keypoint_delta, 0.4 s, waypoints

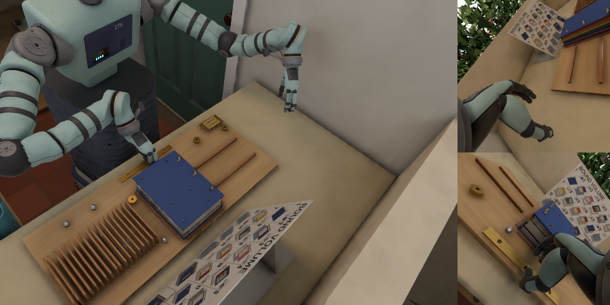R -171 822 598, 0 100 0, 74 0 -67, 16, tips 14 19 91, 14 59 92, 5 37 63. L 255 691 774, 0 100 0, -19 0 98, 60, tips 13 -3 104, 18 -76 105, 4 -76 105. Base. Camera 858, 8 78 62, 99 -10 0

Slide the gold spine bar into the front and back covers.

R500524501497501503504501497t500500500i500500500m500500500 L500500500500500495499500504t500499500i500500500m500500500 B500500500
